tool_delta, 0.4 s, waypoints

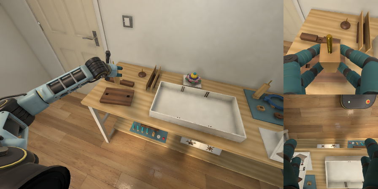R 426 311 35, 0 100 0, -94 0 34, 112, tips 19 -66 131, 19 66 131, -19 66 131, -19 -66 131. L -156 406 581, 11 62 78, 99 0 -15, 23, tips 19 19 130, 19 -20 131, -19 -20 131, -19 19 131. Base. Head 20 46. Camera 681, 0 72 70, 100 0 0

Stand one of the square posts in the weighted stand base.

R500500500 L448406592499501501485t500473487i500544469m500543470r500458471 B500500500 E500500
